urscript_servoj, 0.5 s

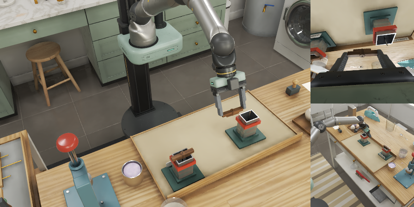R joints -17 54 -36 55 33 51 -8, 815 5 177, 46 -5 -89, 10 99 -1, 79. Torso joints 523. Base. Camera 1377 -509 898, -68 28 -68, 43 90 -6
servoj([-0.3025, 0.9379, -0.6307, 0.9652, 0.5689, 0.8896, -0.1429])
rq_move(72)
set_torso([0.523])
set_base([0.000, 0.000, 0.0000])

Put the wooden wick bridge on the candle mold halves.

servoj([-0.3645, 0.9870, -0.6229, 0.8500, 0.5360, 0.9405, -0.0537])
rq_move(96)
